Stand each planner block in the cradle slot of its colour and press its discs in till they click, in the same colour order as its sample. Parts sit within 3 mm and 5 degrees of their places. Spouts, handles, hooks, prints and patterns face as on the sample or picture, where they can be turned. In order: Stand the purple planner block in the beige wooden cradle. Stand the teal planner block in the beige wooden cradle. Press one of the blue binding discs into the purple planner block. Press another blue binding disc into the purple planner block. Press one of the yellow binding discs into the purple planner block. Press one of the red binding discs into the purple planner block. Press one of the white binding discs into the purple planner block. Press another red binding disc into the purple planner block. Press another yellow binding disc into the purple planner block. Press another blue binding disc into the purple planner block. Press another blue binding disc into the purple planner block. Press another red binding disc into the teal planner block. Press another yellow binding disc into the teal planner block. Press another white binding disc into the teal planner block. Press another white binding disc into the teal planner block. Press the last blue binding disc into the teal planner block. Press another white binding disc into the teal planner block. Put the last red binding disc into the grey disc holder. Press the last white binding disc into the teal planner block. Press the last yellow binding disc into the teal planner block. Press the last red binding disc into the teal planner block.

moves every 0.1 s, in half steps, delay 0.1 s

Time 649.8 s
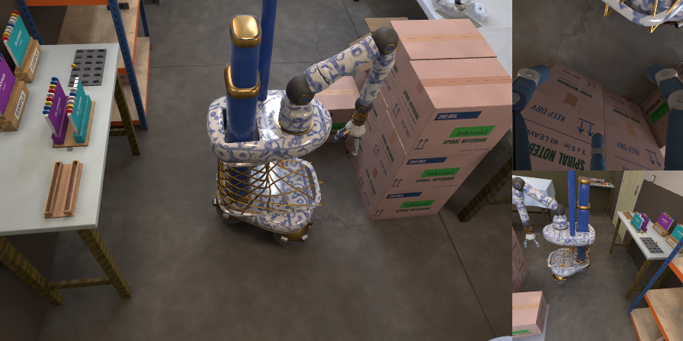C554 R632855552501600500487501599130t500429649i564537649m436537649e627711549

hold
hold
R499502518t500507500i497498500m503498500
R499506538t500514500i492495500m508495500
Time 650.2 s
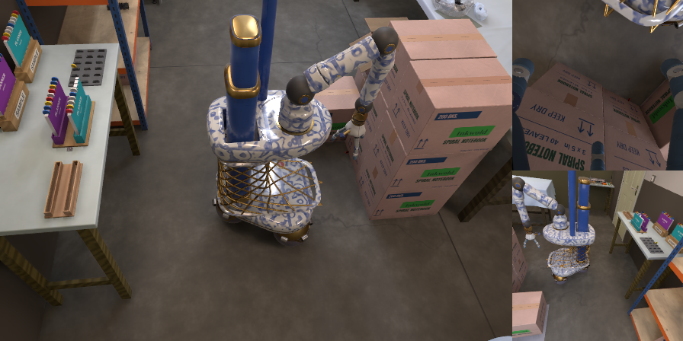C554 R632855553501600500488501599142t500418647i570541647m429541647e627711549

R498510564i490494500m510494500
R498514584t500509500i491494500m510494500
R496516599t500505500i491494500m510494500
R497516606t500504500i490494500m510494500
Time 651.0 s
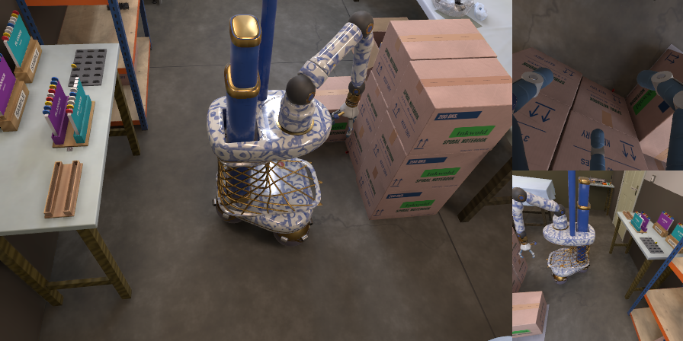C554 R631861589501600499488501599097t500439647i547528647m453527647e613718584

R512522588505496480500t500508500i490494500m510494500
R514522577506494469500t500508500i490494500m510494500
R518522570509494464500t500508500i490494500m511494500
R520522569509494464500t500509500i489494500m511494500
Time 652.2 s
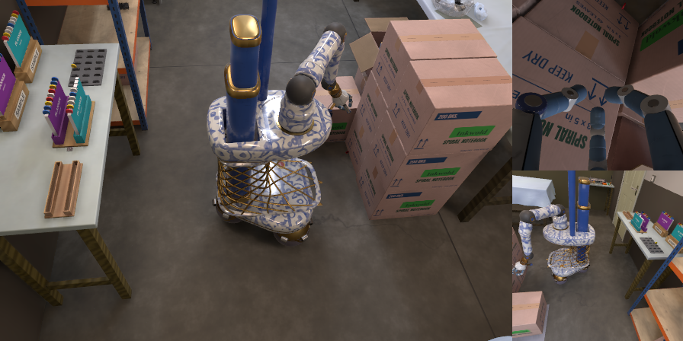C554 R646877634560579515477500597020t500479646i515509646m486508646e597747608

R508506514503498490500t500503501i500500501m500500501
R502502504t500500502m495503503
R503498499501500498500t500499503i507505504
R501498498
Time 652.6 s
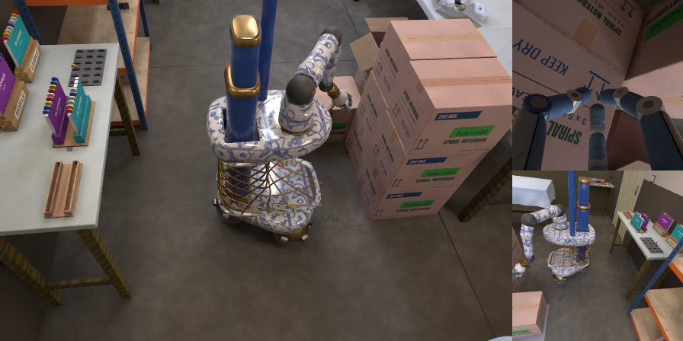C554 R647878637565574517475500597014t500482646i512507646m489506646e595752610

Rt500502500
R500504500
R500512500e497510501
R500520500e497520501
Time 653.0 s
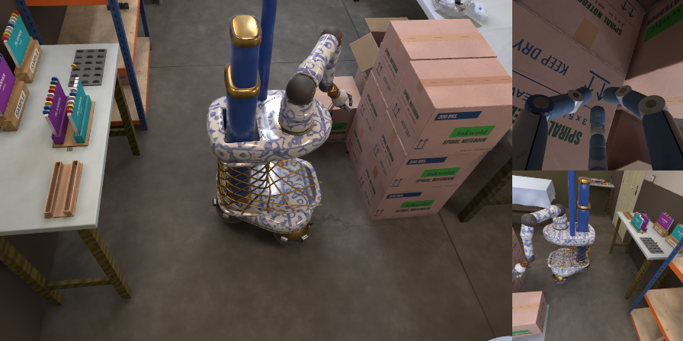C554 R647878637565574517475500597016t500484647i514508647m486508647e595752610

R498528499e497528501
R500534500e497534501
R500540500e500542500
R500550500e500550500
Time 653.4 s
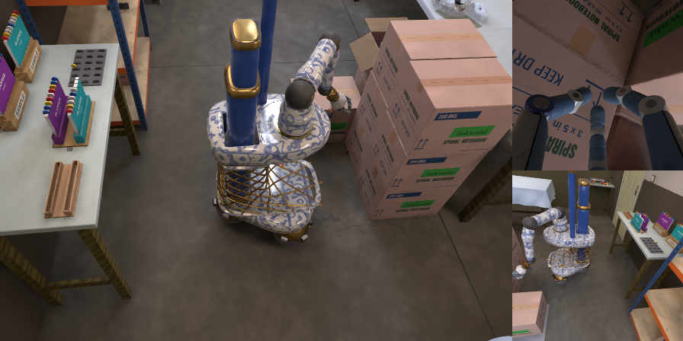C554 R647885637565574517475500597016t500484647i514508647m486508647e595758610

R500556500e500556500
R500558500e500558500
R500554500e503554499
R500546500e500546500
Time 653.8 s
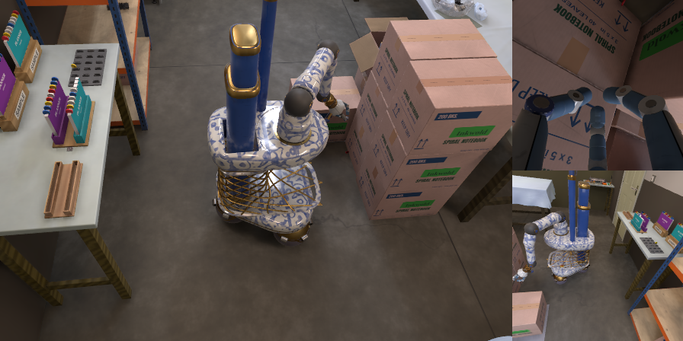C554 R647896637565574517475500597016t500484647i514508647m486508647e595769610

R500542500e500542500
R500538500e500540500
R501542498e500542500
R500542500e500542500
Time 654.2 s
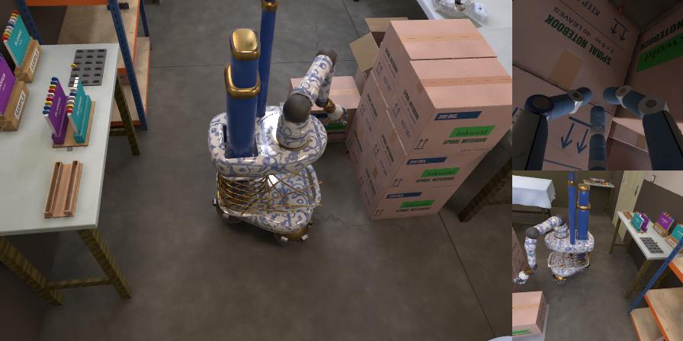C554 R647905637565574517475500597016t500484647i514508647m486508647e595779610

R498540499e500540500
R500538500e500538500
R500536500e500536500
R500532500e500534500
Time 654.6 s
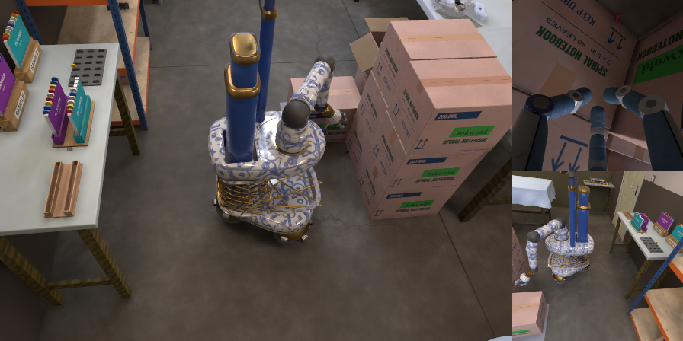C554 R647914637565574517475500597016t500484647i514508647m486508647e595787610

R500534500e500536500
R500538500e500538500
R500536500e500536500
R500536500e500536500
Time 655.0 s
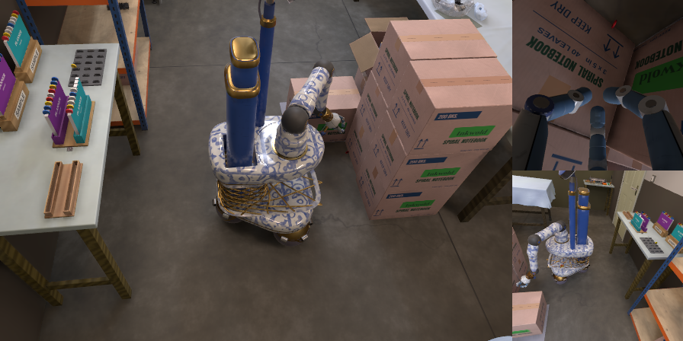C554 R647921637565574517475500597016t500484647i514508647m486508647e595795610

R500534500e500536500
R500538500e500540500
R500542500e500544500
R500544500e500544500
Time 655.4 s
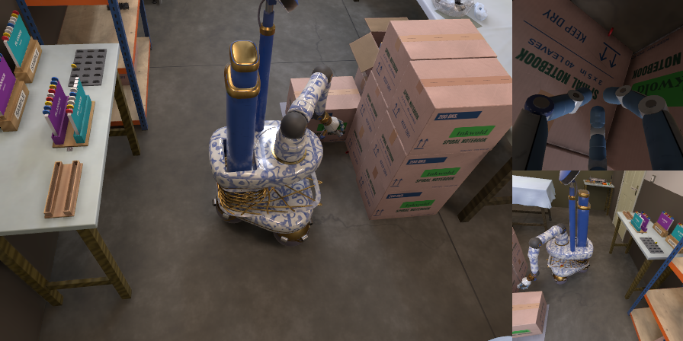C554 R647929637565574517475500597016t500484647i514508647m486508647e595803610

R500540500e500542500
R500542500e500542500
R500542500e500542500
R500542500e500542500
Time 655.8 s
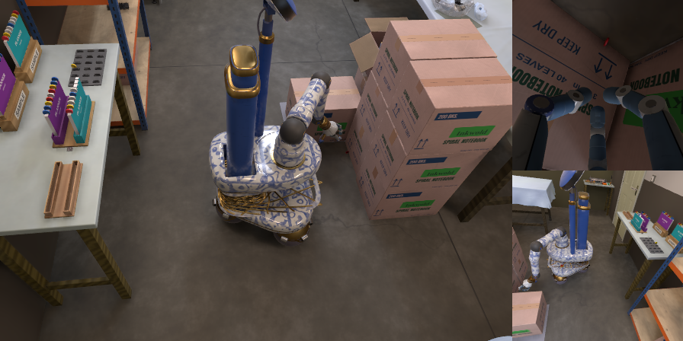C554 R647938637565574517475500597016t500484647i514508647m486508647e595812610

R500540500e500540500
R500536500e500536500
R500534500e500534500
R500532500e500534500
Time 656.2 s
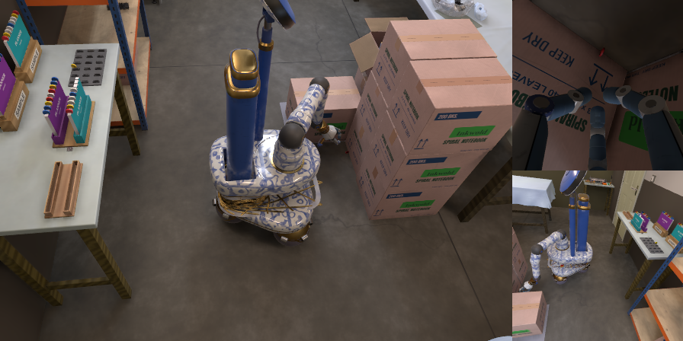C554 R647946637565574517475500597016t500484647i514508647m486508647e595820610

R500534500e501534498
R500532500e498532499
R499526497e497528501
R500516500e500518500
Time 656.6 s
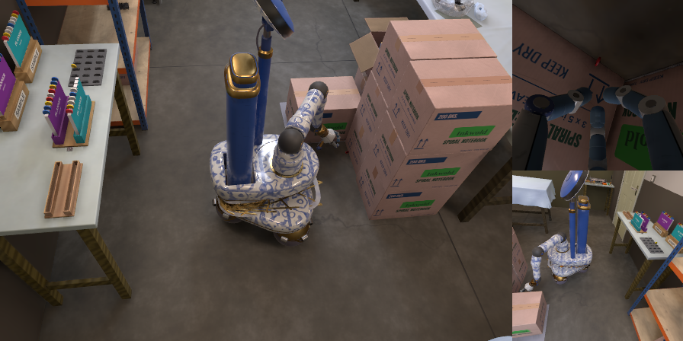C554 R647953637565574517475500597016t500484647i514508647m486508647e595827610

R502508501
hold
R500502500
hold
hold
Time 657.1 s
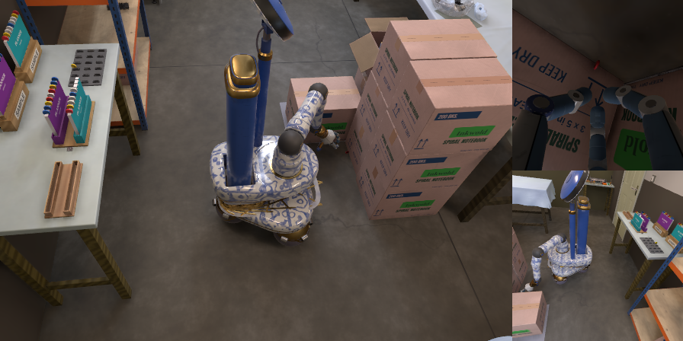C554 R647955637565574517475500597016t500484647i514508647m486508647e595829610

R508510502
R519522504
R527530506
R528530507
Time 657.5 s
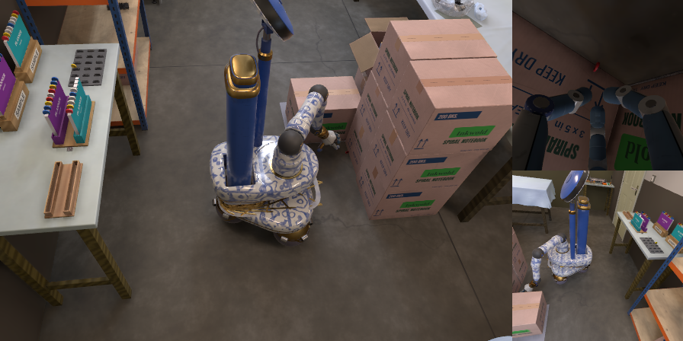C554 R650958638565574516476500597016t500484647i514508647m486508647e596832610

R528532507
R528532507500502500500
R527532509
R527530509
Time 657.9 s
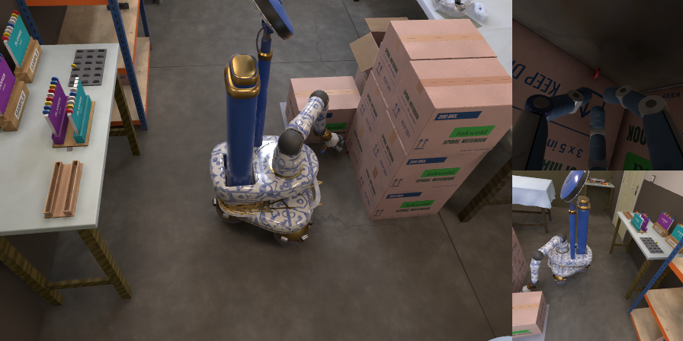C554 R656965639565574516476500597016t500484647i514508647m486508647e598840608

R528532507
R528532507500500500500
R527528506
R522524506
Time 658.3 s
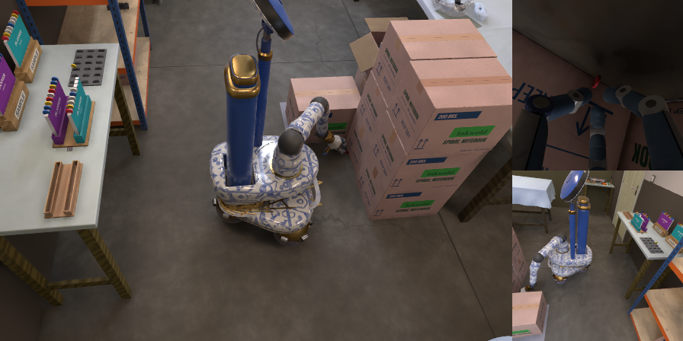C554 R662971641565574515477500597016t500484647i514508647m486508647e600849607

R514514503
R504506500500500500500
hold
hold
R507506504
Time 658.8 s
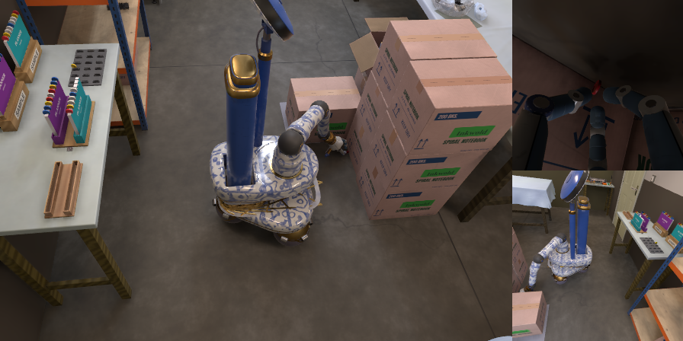C554 R664974641565574515477500597016t500484647i514508647m486508647e601853605

R515512506
R516516504
R512512502
R508512502
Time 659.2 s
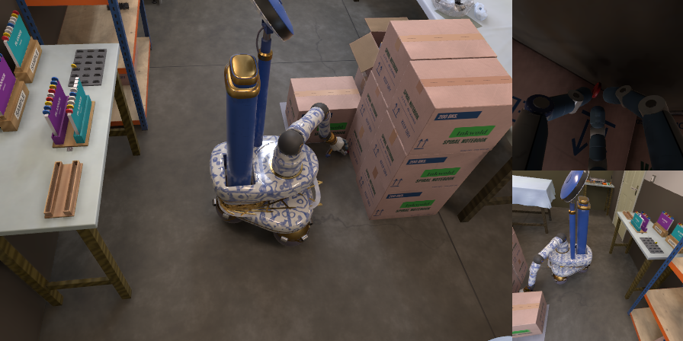C554 R666976642565574515477500597016t500484647i514508647m486508647e601857604

R510510503
R510510503
R509510501
hold
